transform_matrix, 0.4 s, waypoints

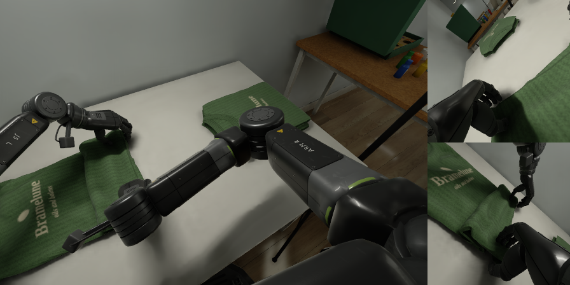R 334 86 26, -2 0 -100, 99 17 -2, 47, tips 15 15 124, 21 78 125, 4 78 125, -12 78 122, -28 80 109. L 602 122 24, 12 -1 -99, -17 99 -3, 40, tips 15 -19 124, 21 -75 125, 4 -74 125, -13 -75 122, -28 -77 109. Base. Head -20 49. Camera 93 -26 558, 58 -23 -79, -34 -94 2
right matrix: -0.170 0.985 -0.022 0.334 0.985 0.170 0.000 0.086 0.003 -0.021 -1.000 0.026; gripper: 0.047; thumb: 0.015 0.015 0.124; index: 0.021 0.078 0.125; middle: 0.004 0.078 0.125; ring: -0.012 0.078 0.122; little: -0.028 0.080 0.109
left matrix: -0.978 -0.169 0.119 0.602 -0.171 0.985 -0.009 0.122 -0.116 -0.029 -0.993 0.024; gripper: 0.040; thumb: 0.015 -0.019 0.124; index: 0.021 -0.075 0.125; middle: 0.004 -0.074 0.125; ring: -0.013 -0.075 0.122; little: -0.028 -0.077 0.109
base: 0.000 0.000 0.000
head: -0.352 0.851

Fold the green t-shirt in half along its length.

right matrix: -0.170 0.985 -0.022 0.335 0.985 0.170 0.000 0.086 0.004 -0.021 -1.000 0.020; gripper: 0.048; index: 0.021 0.079 0.125; ring: -0.013 0.078 0.122; little: -0.028 0.079 0.109
left matrix: -0.979 -0.169 0.117 0.603 -0.173 0.985 -0.025 0.122 -0.111 -0.045 -0.993 0.018; thumb: 0.015 -0.020 0.124; little: -0.028 -0.078 0.109
base: 0.000 0.000 -0.001
